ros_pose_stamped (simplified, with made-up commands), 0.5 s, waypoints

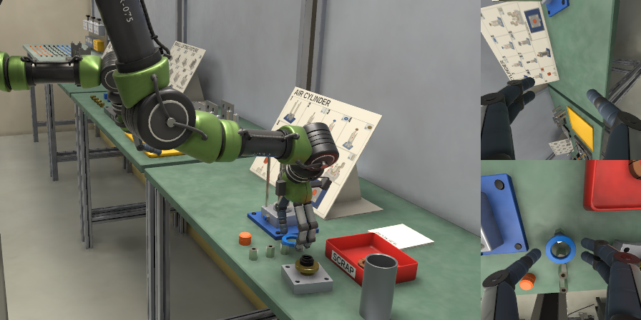R 531 -131 42, 3 -1 -100, 0 -100 1, 61, tips 0 -40 146, 12 39 147, -12 39 147. L 365 225 188, 82 14 -56, -58 29 -77, 80, tips 0 49 145, 12 -47 147, -12 -48 147. Base. Camera -93 -1100 569, 43 85 -30, 90 -44 4
right_pose: {position: {x: 0.5308, y: -0.1311, z: 0.0417}, orientation: {x: 1.000, y: 0.002, z: 0.013, w: 0.003}}
right_gripper: {position: 0.0611}
right_thumb: {thumb_x: 0.0000, thumb_y: -0.0396, thumb_z: 0.1455}
right_index: {index_x: 0.0115, index_y: 0.0386, index_z: 0.1466}
right_middle: {middle_x: -0.0115, middle_y: 0.0387, middle_z: 0.1465}
left_pose: {position: {x: 0.3648, y: 0.2255, z: 0.1881}, orientation: {x: -0.551, y: 0.691, z: -0.228, w: 0.409}}
left_gripper: {position: 0.0796}
left_thumb: {thumb_x: 0.0000, thumb_y: 0.0491, thumb_z: 0.1452}
left_index: {index_x: 0.0115, index_y: -0.0475, index_z: 0.1468}
left_middle: {middle_x: -0.0115, middle_y: -0.0477, middle_z: 0.1466}
base: {forward: 0.0000, left: 0.0000, turn_left: 0.000}

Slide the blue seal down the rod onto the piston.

right_pose: {position: {x: 0.5307, y: -0.1282, z: 0.0406}, orientation: {x: 0.953, y: 0.091, z: 0.286, w: 0.041}}
right_gripper: {position: 0.0615}
right_thumb: {thumb_x: 0.0000, thumb_y: -0.0402, thumb_z: 0.1455}
right_index: {index_x: 0.0115, index_y: 0.0390, index_z: 0.1466}
right_middle: {middle_x: -0.0115, middle_y: 0.0390, middle_z: 0.1466}
left_pose: {position: {x: 0.3645, y: 0.2255, z: 0.1882}, orientation: {x: -0.551, y: 0.690, z: -0.228, w: 0.410}}
left_gripper: {position: 0.0802}
left_thumb: {thumb_x: 0.0000, thumb_y: 0.0494, thumb_z: 0.1452}
left_index: {index_x: 0.0115, index_y: -0.0472, index_z: 0.1469}
left_middle: {middle_x: -0.0115, middle_y: -0.0478, middle_z: 0.1470}
base: {forward: 0.0001, left: 0.0000, turn_left: 0.000}
